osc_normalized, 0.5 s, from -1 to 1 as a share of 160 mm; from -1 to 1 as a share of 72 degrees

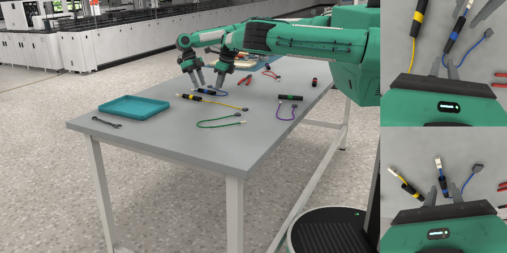R 661 -364 42, -33 27 -90, -65 -76 0, 36. L 572 -288 51, 27 -14 -95, -41 -91 1, 20. Base. Camera 594 1148 466, 8 -92 -39, -100 -6 -6

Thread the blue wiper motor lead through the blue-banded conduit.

[-0.003, -0.301, 0.491, 0.000, 0.000, 0.000, 0.34, -0.153, 0.369, 0.488, 0.000, 0.000, 0.000, 0.63, 0.000, 0.000, 0.000]
